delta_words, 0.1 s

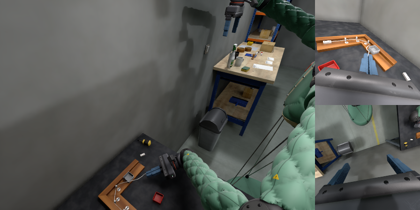R 391 171 913, 0 100 0, -67 0 -74, 110. L -41 726 425, -92 29 -25, -26 0 97, 1. Camera 789, 0 58 81, 100 0 0

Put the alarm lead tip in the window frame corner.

R right 0 L left 27 up 3 away 11 tipaway 1 ccw 13 tipright 1 close 1
